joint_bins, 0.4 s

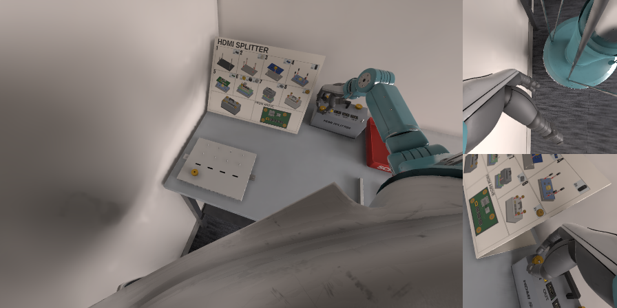R joints 9 45 18 73 51 -60 -17, 442 -598 952, 2 0 -100, 98 -17 2, 15, tips 17 27 124, 16 69 125, 7 44 74. L joints -34 12 -9 79 10 -49 7, -23 256 644, -71 0 -70, -70 3 71, 96, tips 15 12 123, 21 -106 124, 4 -106 125. Torso joints 437. Base. Head -26 57. Camera 94 -30 1480, 49 -23 -84, -43 -90 0

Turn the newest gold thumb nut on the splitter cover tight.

129 130 129 123 132 129 123 45 126 126 128 128 128 128 128 128 128 128 128 128 128 128 128 128 255 128 128 128 128 128 128 128 128 128 128 128 128 128 128 128
